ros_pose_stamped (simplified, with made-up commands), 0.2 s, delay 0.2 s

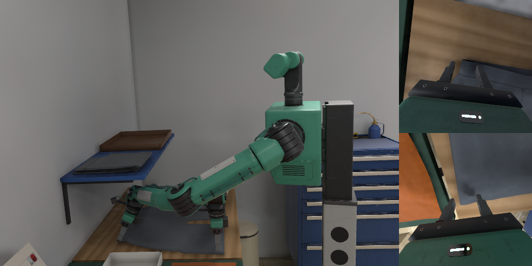R 348 179 40, 0 0 -100, 23 -97 0, 52. L 793 175 36, 42 10 -90, 23 -97 0, 52. Base. Camera -30 1515 753, 30 -94 -18, -95 -30 -5
right_pose: {position: {x: 0.3482, y: 0.1791, z: 0.0401}, orientation: {x: -0.993, y: -0.116, z: 0.002, w: 0.001}}
right_gripper: {position: 0.0524}
left_pose: {position: {x: 0.7928, y: 0.1748, z: 0.0359}, orientation: {x: -0.968, y: -0.116, z: -0.222, w: 0.025}}
left_gripper: {position: 0.0519}
base: {forward: 0.0000, left: 0.0000, turn_left: 0.000}

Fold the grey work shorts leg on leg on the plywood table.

right_pose: {position: {x: 0.3488, y: 0.1794, z: 0.0190}, orientation: {x: -0.993, y: -0.116, z: 0.001, w: 0.002}}
left_pose: {position: {x: 0.7984, y: 0.1759, z: 0.0157}, orientation: {x: -0.969, y: -0.115, z: -0.215, w: 0.023}}
base: {forward: 0.0000, left: -0.0002, turn_left: 0.000}
